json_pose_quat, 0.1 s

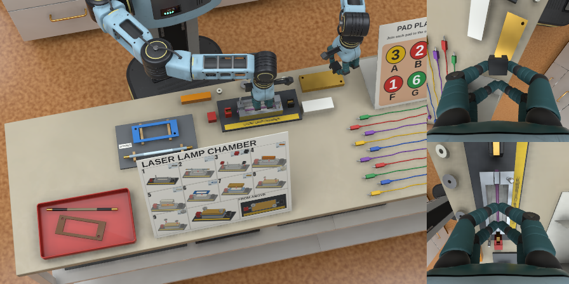R 475 124 873, 0 0 -100, 98 -21 0, 0, tips 19 -5 131, 19 7 131, -19 7 131, -19 -5 131. L 475 390 937, 0 0 -100, -99 -11 0, 22, tips 18 19 130, 19 -19 130, -19 -4 126, -19 6 126. Base. Camera 1239 -310 2625, -36 13 -92, 36 93 -1
{"right": {"position": [0.475, 0.124, 0.873], "rotation": [0.000, -0.778, -0.628, 0.000], "gripper": 0.000, "thumb": [0.019, -0.005, 0.131], "index": [0.019, 0.007, 0.131], "middle": [-0.019, 0.007, 0.131], "ring": [-0.019, -0.005, 0.131]}, "left": {"position": [0.475, 0.390, 0.937], "rotation": [0.001, 0.746, -0.666, -0.001], "gripper": 0.022, "thumb": [0.018, 0.019, 0.130], "index": [0.019, -0.019, 0.130], "middle": [-0.019, -0.004, 0.126], "ring": [-0.019, 0.006, 0.126]}, "base": [0.000, 0.000, 0.000]}

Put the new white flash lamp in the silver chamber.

{"right": {"position": [0.474, 0.124, 0.864], "rotation": [0.001, -0.778, -0.628, -0.003], "thumb": [0.019, -0.002, 0.130], "index": [0.019, 0.002, 0.129], "middle": [-0.019, 0.002, 0.129], "ring": [-0.019, -0.001, 0.129]}, "left": {"gripper": 0.007, "thumb": [0.018, -0.010, 0.117], "index": [0.021, 0.025, 0.099], "middle": [-0.019, 0.022, 0.106], "ring": [-0.019, -0.021, 0.106]}}
